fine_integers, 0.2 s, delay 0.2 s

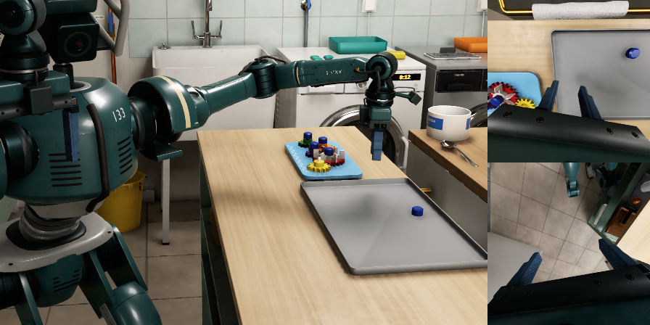R 350 -226 294, 0 0 -100, 0 100 0, 110. L 291 666 101, 0 0 -100, 66 -75 0, 39. Base. Camera 1223 -627 603, -70 64 -32, 68 74 0
34985,-22590,29386,-3,31403,1,11000,29134,66613,10124,29410,11026,-54,3872,0,0,0

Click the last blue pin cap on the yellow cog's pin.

35000,-22587,29373,-4,31410,7,11000,38523,63733,9831,29296,11276,-108,3872,-11,-2,2
